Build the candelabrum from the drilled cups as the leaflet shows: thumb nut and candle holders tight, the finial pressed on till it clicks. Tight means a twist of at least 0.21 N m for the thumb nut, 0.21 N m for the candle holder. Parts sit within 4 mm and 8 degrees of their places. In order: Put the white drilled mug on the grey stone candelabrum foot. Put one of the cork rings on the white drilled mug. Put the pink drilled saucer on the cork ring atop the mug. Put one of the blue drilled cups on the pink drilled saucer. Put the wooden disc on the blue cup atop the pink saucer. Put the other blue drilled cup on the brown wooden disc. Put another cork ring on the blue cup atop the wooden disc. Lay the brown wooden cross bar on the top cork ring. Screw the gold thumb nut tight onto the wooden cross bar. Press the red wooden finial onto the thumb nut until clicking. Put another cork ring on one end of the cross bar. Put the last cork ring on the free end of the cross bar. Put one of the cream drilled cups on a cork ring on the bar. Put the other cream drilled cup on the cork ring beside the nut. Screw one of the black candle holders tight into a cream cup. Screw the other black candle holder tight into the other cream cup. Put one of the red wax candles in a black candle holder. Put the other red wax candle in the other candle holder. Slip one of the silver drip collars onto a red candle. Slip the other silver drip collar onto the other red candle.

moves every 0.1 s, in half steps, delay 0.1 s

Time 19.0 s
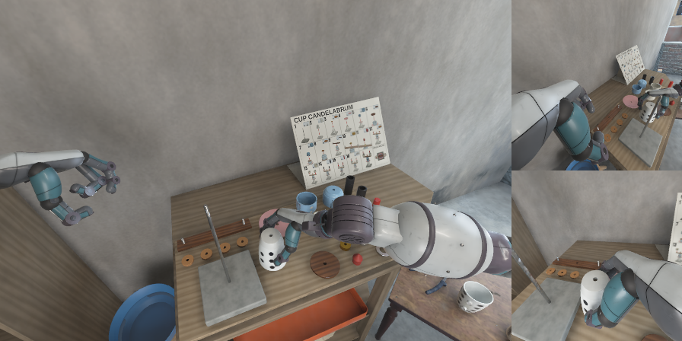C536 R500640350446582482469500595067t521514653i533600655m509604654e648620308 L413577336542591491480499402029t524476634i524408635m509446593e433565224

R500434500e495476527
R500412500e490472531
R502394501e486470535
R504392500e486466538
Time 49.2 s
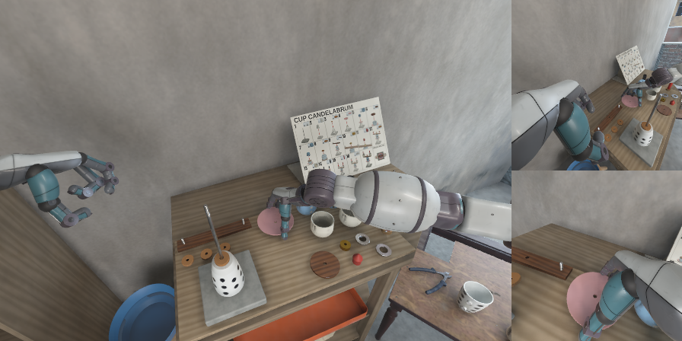C536 R505655389471595490469500595085t521487652i522630653m509554587e637605325 L413577335541591492480500402029t524476633i524408635m509446593e434566224

hold
Rt500514503m500500496
R499500502
R499496502m500500496
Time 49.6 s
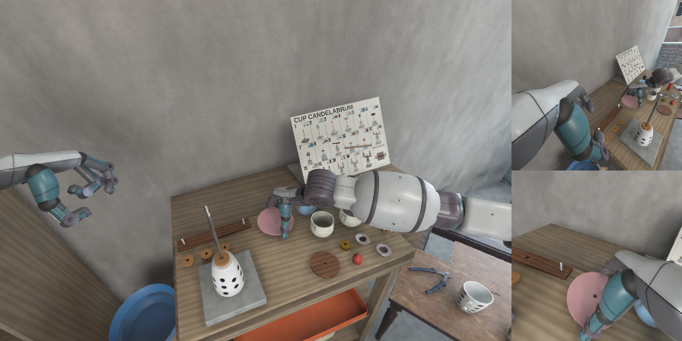C536 R505655389471595490469500595084t521487652i522630652m509554582e636605325 L413577335541591492480500402029t524476633i524408635m509446593e434566224

R500486500
R500474500
R500468500t500512503m500502499
R500472500
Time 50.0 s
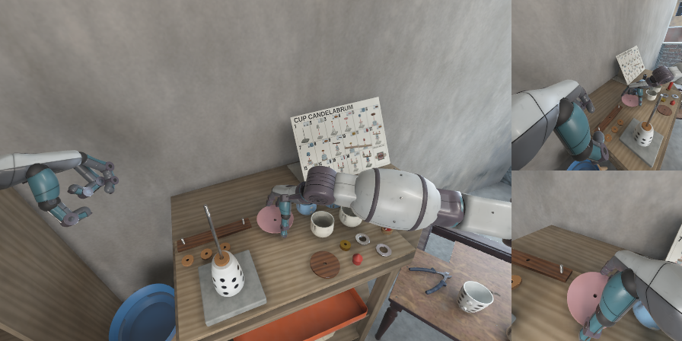C536 R505652389471595491469500595083t521488652i522631652m509554580e637604325 L412577335541591492480500402029t524476633i524408635m509446593e434566224

R500484500
R500492500
hold
hold
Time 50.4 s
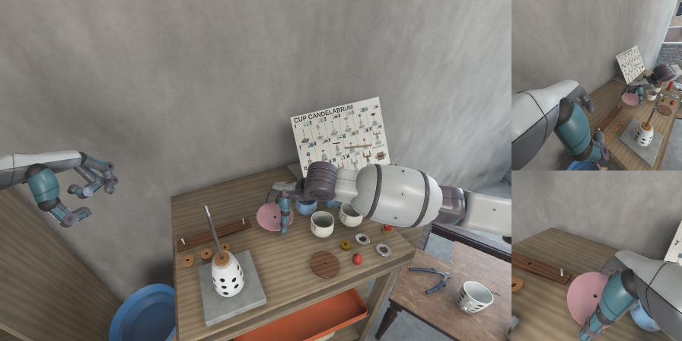C536 R505649389471595491469500595085t521488652i522631652m509556579e637603326 L412577335541591492480500402029t524476633i524408635m509446593e434566224

hold
hold
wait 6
R500488500
R500474500
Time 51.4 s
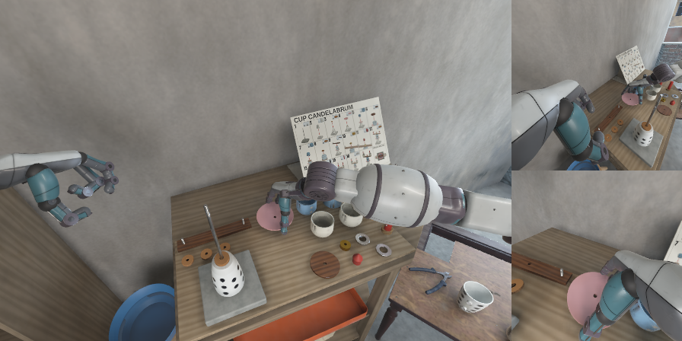C536 R505649389471595491469500595085t521488652i522631652m509556579e637603326 L412577335541591492480500402029t524476633i524408635m509446593e434566224

R500450500
R500430500e503472520
R500408500e502464526
R500396500e499460527
